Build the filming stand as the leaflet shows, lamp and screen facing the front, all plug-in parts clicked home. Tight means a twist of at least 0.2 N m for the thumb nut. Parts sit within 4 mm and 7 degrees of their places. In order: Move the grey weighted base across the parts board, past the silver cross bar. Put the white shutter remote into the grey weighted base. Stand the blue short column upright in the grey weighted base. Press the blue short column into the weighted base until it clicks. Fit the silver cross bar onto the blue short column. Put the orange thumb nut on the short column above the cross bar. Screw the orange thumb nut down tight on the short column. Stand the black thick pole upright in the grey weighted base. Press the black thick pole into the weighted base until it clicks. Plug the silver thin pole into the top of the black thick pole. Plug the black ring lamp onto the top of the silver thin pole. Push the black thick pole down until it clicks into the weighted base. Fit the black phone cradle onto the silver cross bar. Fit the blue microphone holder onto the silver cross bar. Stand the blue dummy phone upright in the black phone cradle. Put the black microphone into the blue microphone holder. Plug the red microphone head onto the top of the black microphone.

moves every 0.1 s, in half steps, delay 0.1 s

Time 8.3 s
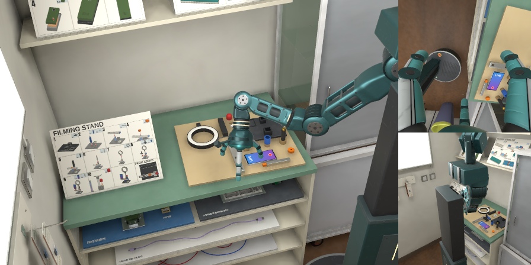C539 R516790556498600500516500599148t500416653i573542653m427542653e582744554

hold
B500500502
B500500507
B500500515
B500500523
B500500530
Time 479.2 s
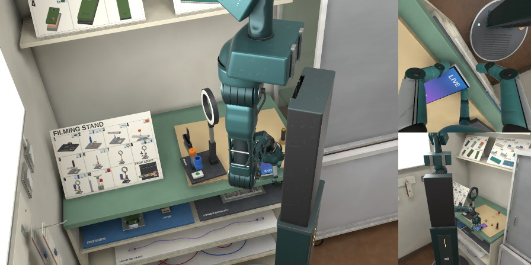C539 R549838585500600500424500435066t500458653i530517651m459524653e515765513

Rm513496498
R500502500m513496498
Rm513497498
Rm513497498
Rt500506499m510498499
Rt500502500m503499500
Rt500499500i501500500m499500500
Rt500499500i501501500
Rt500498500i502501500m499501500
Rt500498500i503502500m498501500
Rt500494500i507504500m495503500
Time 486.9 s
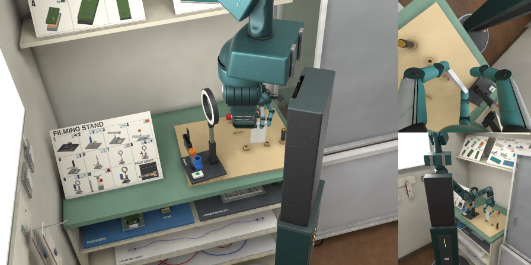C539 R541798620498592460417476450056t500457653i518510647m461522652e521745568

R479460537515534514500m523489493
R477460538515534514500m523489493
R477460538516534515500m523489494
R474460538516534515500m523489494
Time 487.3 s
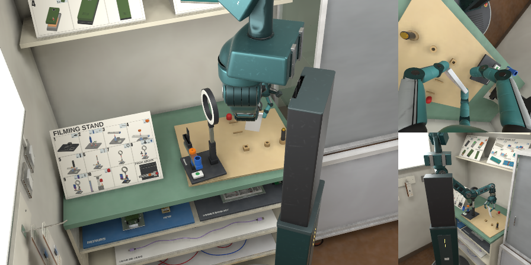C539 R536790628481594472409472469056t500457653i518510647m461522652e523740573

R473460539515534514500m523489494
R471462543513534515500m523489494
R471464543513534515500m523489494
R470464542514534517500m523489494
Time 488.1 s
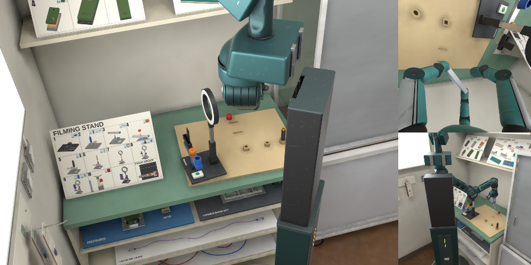C539 R523775645455589507411455507056t500457653i518510647m461522652e525733580

R464470538513534518500m523489494
R464472538513534518500m523489494
R466474537511534517500m523489494
R468474533510534518500m523489494
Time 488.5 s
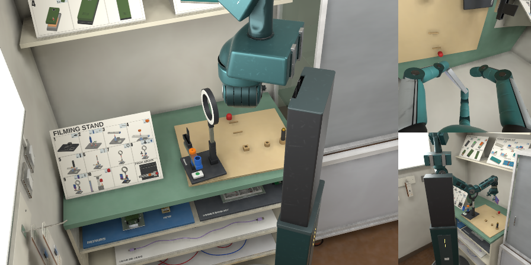C539 R516769654449582526421443523056t500457653i518510647m461522652e524732581

R468474530510534518500m523489494
R468474527510534518500m523489494
R468476527510534518500m523489494
R470476523507536518500m523489494
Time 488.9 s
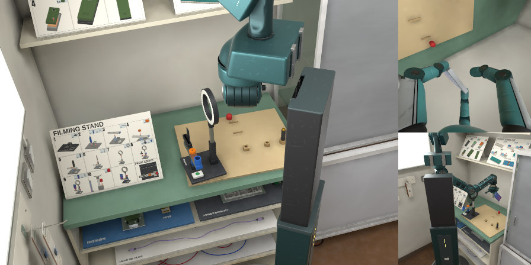C539 R509763661448573544436433536056t500457653i518510647m461522652e522732581

R470478518507536518500m523490494
R470478515508534519500m523490494
R472480511508534519500m523490494
R472478508507534518500m523490494
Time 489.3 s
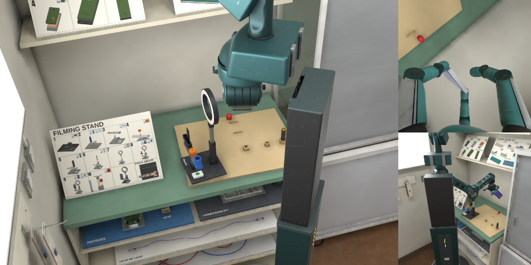C539 R503759666452564560455423546056t500457653i518510647m461522652e519735579

R473478502507534518500m523490494
R472478498507534518500m523490494
R472480492506536519500m523490494
R472478489504536517500m523490494
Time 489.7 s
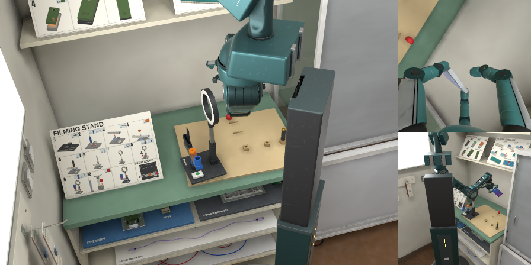C539 R498754667461556574478417551056t500457653i518510647m461522652e516739576

R473480484504536517500m523490494
R470480481504534517500m523490494
R469482476503534519500m523490494
R469482473503536519500m523490494
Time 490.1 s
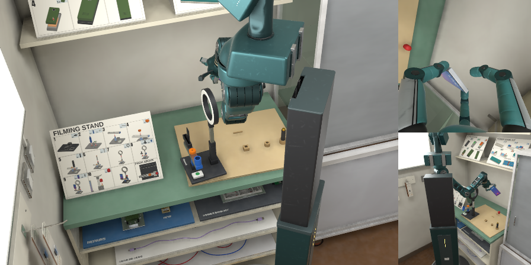C539 R492750665475549583502414551056t500457653i518510647m461522652e511743571

R468484469501536517500m523490494
R466486466501536517500m524490494
R464486465500534518500m524490494
R464490465499534517500m524490494
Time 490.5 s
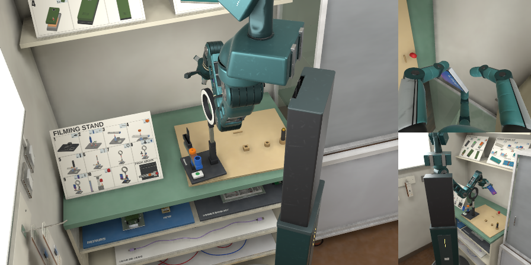C539 R486746659491546588525415547056t500457653i518510647m461522652e505746566

R463492463497536515500m524490494
R462494462496536517500m524490494
R459498461496536517500m524490494
R459500461496536517500m524490494
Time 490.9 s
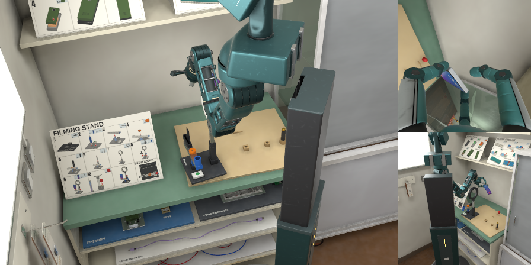C539 R479745651508548587546421539056t500456653i518510647m461522652e499748562

R458502460494536518500m524490494
R458502460494534518500m524490493
R455506460493534516500m524490493
R456510458493536516500m524490494
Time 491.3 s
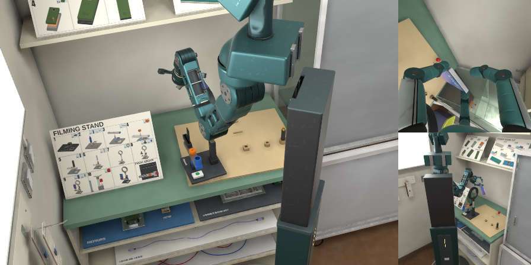C539 R471745643523553582564429528056t500457653i518510647m461522652e492748559

R456512458493536516500m524490494
R456512458495536515500m524490494
R459512459495536515500m524490493
R462514459495536515500m524490493
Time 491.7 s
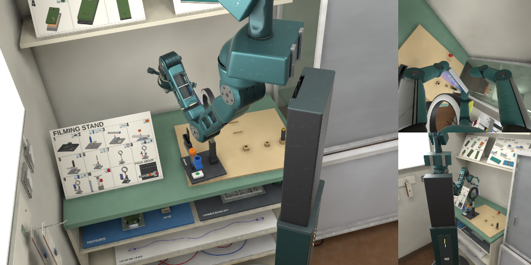C539 R462748634536560571577438513056t500457653i518510647m461522652e484747556

R466518460495536515500m524490494
R469520464495536515500m524490494
R474522467496536514500m524490494
R480524470496536514500m524490493
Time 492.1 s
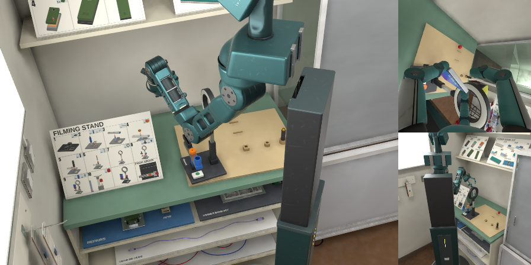C539 R456752626546567558584447494056t500457653i518510647m461522652e479745554

R488526474497536515500m524490493
R493526477499538514500m524490493
R501530483500538513500m524491494
R508532488500536513500m524491494
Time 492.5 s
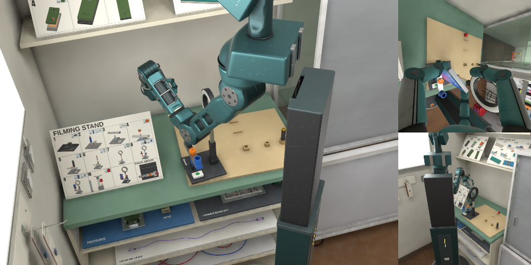C539 R453757620553573543585455472056t500457653i518510647m461522652e476745552

R516534491502536514500m524491494
R522536495502536514500m524491493
R528538499503536513500m524491493
R531538502503536513500m524491494
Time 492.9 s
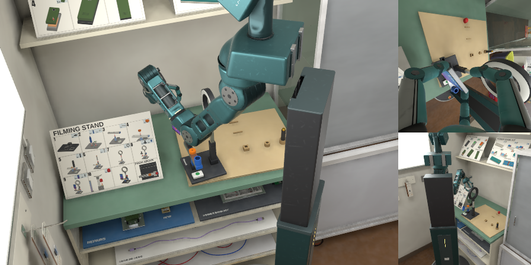C539 R455765618555578530579463450056t500457653i518510647m461522652e478746551

R527534504503530510500m524491494
R521530503502522509500m524491494
R513524500502512506500m524491494
R506514498501506502500m524491494
